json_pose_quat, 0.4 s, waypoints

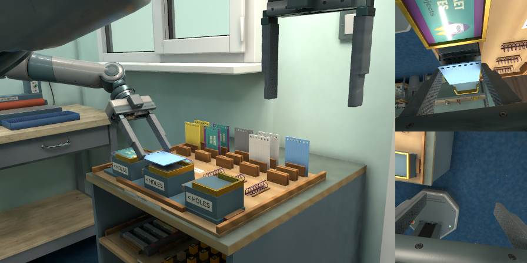R 529 -233 290, 0 0 -100, 0 -100 0, 128. L 560 220 107, -1 -70 -71, 100 -1 0, 74. Base. Camera 42 -500 360, 67 71 -23, 72 -69 -3
{"right": {"position": [0.529, -0.233, 0.290], "rotation": [0.001, 1.000, 0.000, -0.001], "gripper": 0.128}, "left": {"position": [0.560, 0.220, 0.107], "rotation": [0.267, 0.655, 0.653, -0.272], "gripper": 0.074}, "base": [0.000, 0.000, 0.000]}

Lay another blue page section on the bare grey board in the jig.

{"right": {"rotation": [0.000, 1.000, 0.000, -0.001]}, "left": {"position": [0.560, 0.211, 0.096], "rotation": [0.256, 0.660, 0.657, -0.258], "gripper": 0.072}}
